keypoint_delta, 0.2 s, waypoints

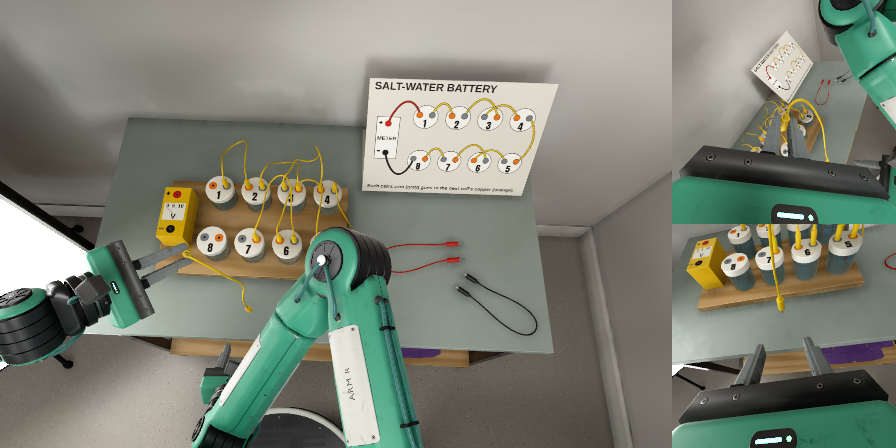R -185 954 107, 0 67 74, 100 1 0, 54. L -229 643 211, 69 44 58, 35 50 -79, 10. Base. Camera 1062, 1 93 38, 100 -1 0

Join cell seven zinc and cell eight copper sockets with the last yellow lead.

R500500500 L500500500497495508504505491
